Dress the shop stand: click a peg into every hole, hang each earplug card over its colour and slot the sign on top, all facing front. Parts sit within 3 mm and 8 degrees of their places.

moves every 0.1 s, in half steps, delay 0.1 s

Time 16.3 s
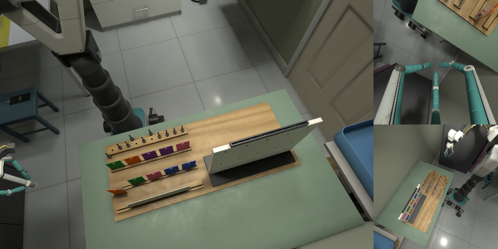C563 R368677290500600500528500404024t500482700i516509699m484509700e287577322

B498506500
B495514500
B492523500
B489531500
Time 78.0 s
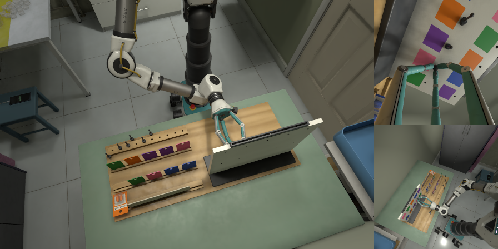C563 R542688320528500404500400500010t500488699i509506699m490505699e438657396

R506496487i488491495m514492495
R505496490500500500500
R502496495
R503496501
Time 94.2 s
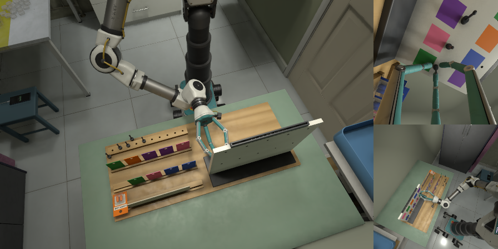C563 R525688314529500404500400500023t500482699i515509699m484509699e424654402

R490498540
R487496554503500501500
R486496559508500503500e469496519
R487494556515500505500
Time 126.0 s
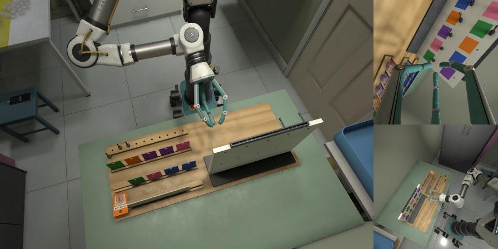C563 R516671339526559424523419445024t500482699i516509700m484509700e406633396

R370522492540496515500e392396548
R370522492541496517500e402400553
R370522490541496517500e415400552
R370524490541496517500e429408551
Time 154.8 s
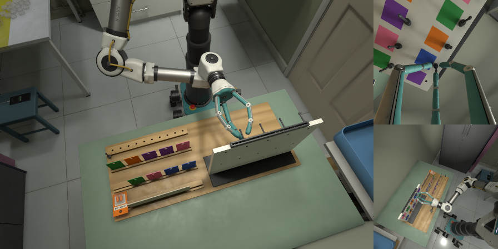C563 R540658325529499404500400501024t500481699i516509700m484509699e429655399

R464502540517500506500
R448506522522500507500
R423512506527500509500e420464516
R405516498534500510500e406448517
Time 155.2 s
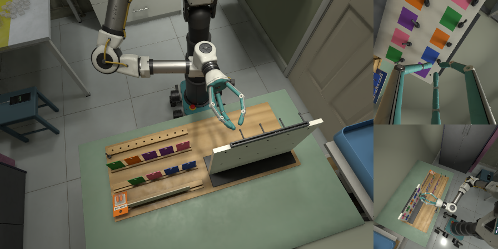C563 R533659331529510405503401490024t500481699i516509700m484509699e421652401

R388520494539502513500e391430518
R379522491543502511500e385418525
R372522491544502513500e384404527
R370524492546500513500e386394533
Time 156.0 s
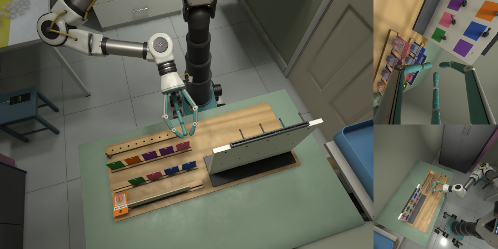C563 R491671329524557422516418445024t500481699i516509700m484509699e386621411

R371526487546502514500e440398540
R371528487546500514500
R371528487546500514500
R371528487546502514500
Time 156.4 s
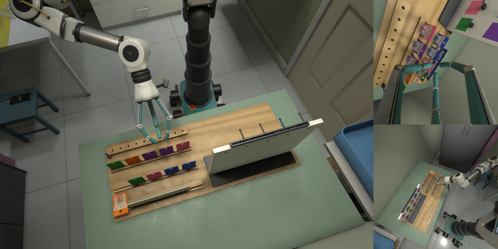C563 R469678327518578440522437426024t500481699i516509700m484509699e378606417

R373528487546502513500
R373528487546502513500
R373530487547500512500
R375528486546500514500
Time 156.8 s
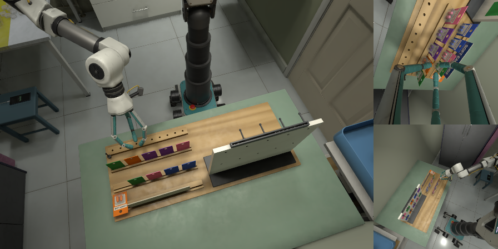C563 R446684326511592462525460412024t500481699i516509700m484509699e376600418

R384528487544500513500
R395526489539500513500e518500463
R411522491534502510500e518498463
R429522493529502508500e519502465
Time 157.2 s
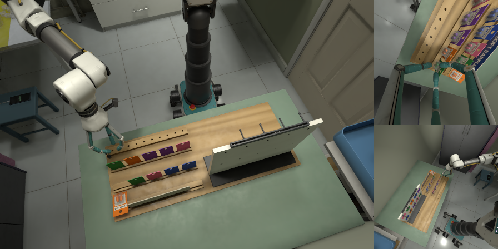C563 R426690324505599486528485405024t500481699i516509700m484509699e378599413

R455530496522500507500
R476538499517500506500
R492540501
R499532503506500504500
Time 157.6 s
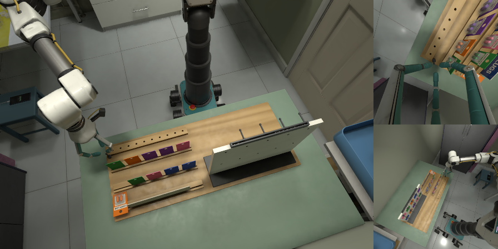C563 R417695324501600499528498404024t500481699i516509700m484509699e382601407

R501518504
hold
hold
R503498501
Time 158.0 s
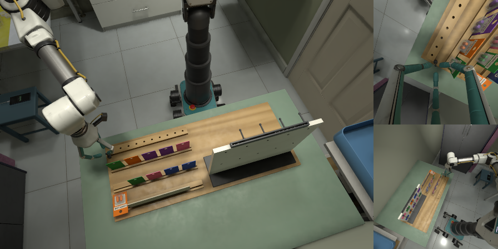C563 R417699324500600500528500404024t500481699i516509700m484509699e382602407

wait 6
R501502502
R501512502
R499528503
R500544504
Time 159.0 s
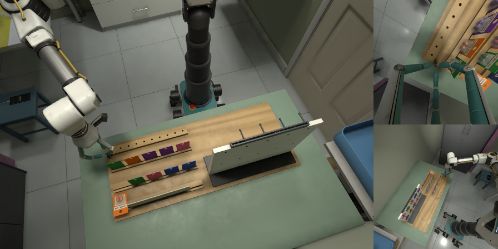C563 R417700324500600500528500404024t500481699i516509700m484509699e383603406

R500554504
R500556504
R501546502
R501532502
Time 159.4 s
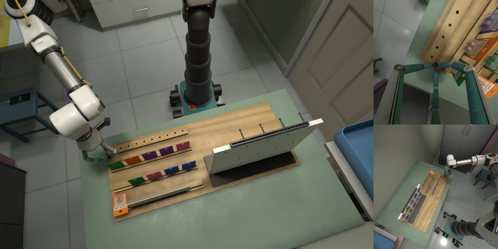C563 R417709324500600501528501404024t500481699i516509700m484509699e384607405

hold
R501504504
hold
hold
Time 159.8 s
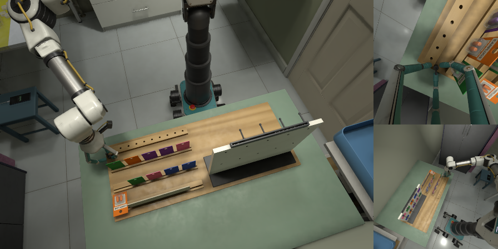C563 R417713324500600500528500404024t500481699i516509700m484509699e385608405

hold
Rt500502500i497499500m502499500
Rt500504500i495497500m504497500
hold
Rt500504500i496497500m504497500
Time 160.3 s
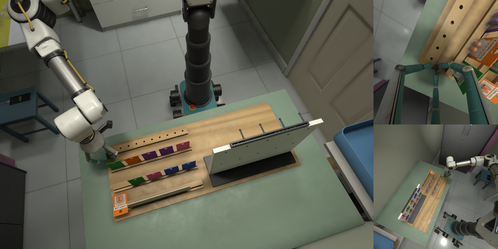C563 R417713324500600500528500404016t500485699i512507700m487507699e385608405

Rt500504500i495497500m504498500
Ri499500500m505498500
Rt500499500i498499499m502499499
Rt500504499i492496497m507496497
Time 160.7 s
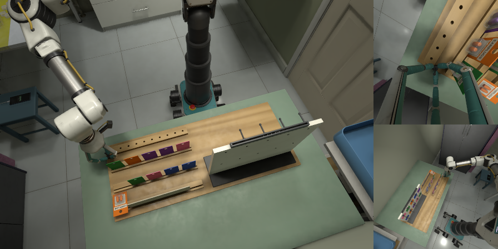C563 R417713324500600500528500404013t500487699i511506700m489506700e385608405

Rt500507497i487493495m510494495
Ri489494496
hold
hold
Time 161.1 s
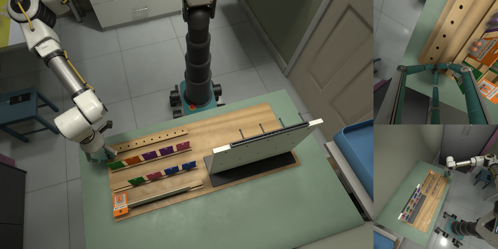C563 R417713324500600500528500404010t500488698i510505700m490505699e385608405

R503488501t500505499
R503476501
R503458503495500498500i489494495m510496497
R506446504489500498500
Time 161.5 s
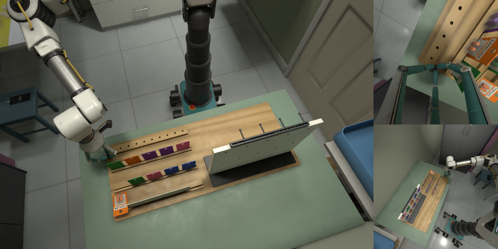C563 R417710324500600500528500404008t500489698i509505700m490504699e384607406

R520444507481500496500
R540450508476500494500t500505498i489495495m511497496
R566454511471500492500t500506498i488495495
R588454511466500490500m512497496
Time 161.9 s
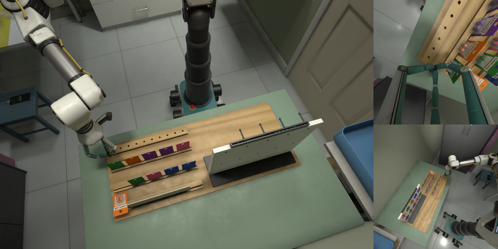C563 R422702324503599487527487405008t500489698i509505699m490505699e379603412

R606452515462500489500m512496496
R618450517456500487500t500506498i486494495m513495496
R626448516454500486500t500507498i485493494m514495495
R628446515454500486500e493506520
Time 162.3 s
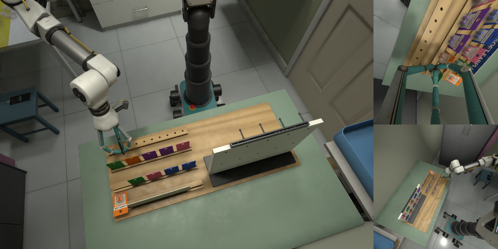C563 R441693325509593464526463411008t500490698i509505699m491505699e376602418

R630446514454500486500e502516506
R632446516454500486500
R632448516454500486500
R631448516452500486500
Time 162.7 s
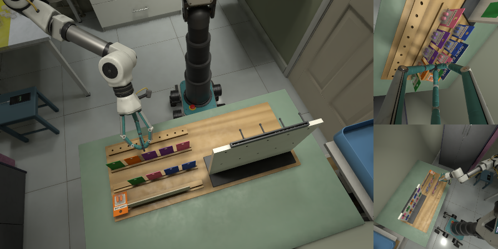C563 R463684326516579441521439424008t500490698i509505699m491505699e378607417

R629448513452498486500
R629448513452498486500
R628450511452500486500e555590470
R629450513452500486500i484494494e567596468
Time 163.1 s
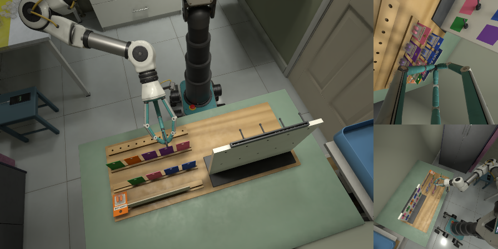C563 R485674326521559422516420443008t500490698i509505699m491505699e385622413

R630452510452500486500e578598468
R628450511452500486500e585598470
R621454509454500487500e588590473
R613458510457500489500e588578477
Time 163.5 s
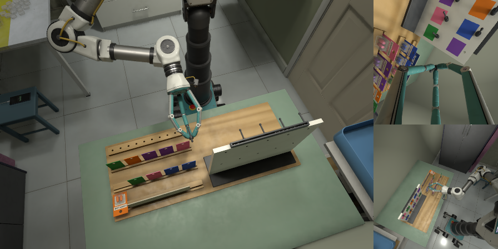C563 R506665327525535410509406466008t500490698i509505699m491505699e400639406

R596462506464500490500e576560481
R581468503469500491500e564544484
R558480489476500492500m515495495
R539490474479500495500
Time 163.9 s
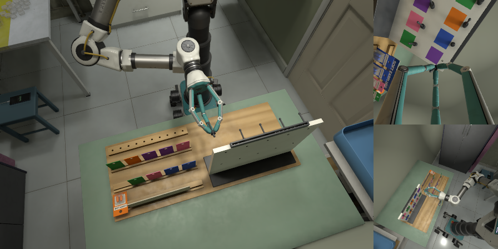C563 R521659327526516405504401485008t500490698i509505699m491505699e413648403

R524494467486498497500
R515496471
R508498482
R503498492
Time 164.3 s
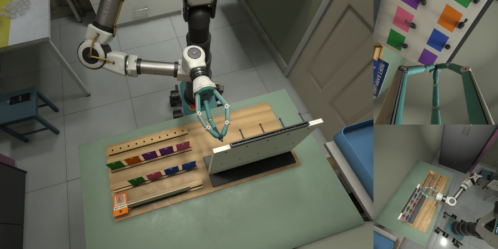C563 R524658321527509404502400491008t500490698i509505699m491505699e416649401

hold
hold
hold
Rt500506498m516496494
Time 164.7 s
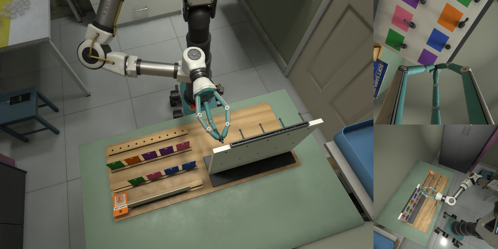C563 R524658321527509404502400491008t500490698i509505699m491505699e416649401

hold
hold
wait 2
R502496499503502501500
R503496497507502502500
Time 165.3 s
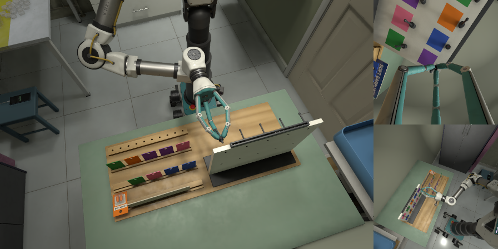C563 R524658321527510404502400491008t500490698i509505699m491506699e416649401

R505492492512502504500t500505498i483494493m515494494
R505492490517502504500
R506492489517502504500
R505494492514500503500
